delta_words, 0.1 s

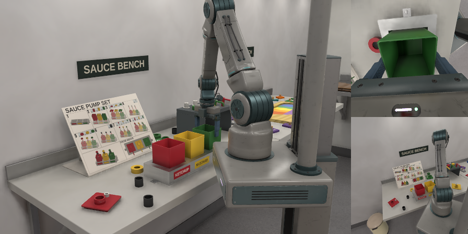R 137 445 1453, 0 100 0, 75 0 -66, 96. Base. Camera 564, 0 25 97, 100 1 0

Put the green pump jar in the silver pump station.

R right 0 open 14 B500500500
